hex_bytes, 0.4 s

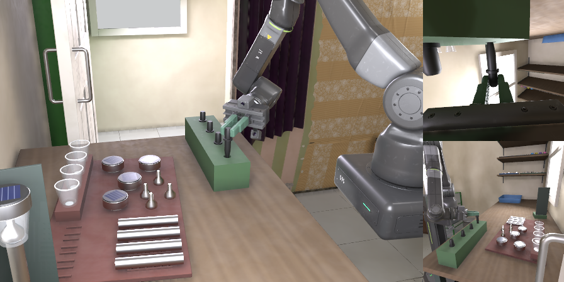R 49 391 987, -48 14 -87, 88 1 -48, 15. Camera 527, 1 39 92, 100 -1 0

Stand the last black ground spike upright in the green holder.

9E2808848800800800FFF
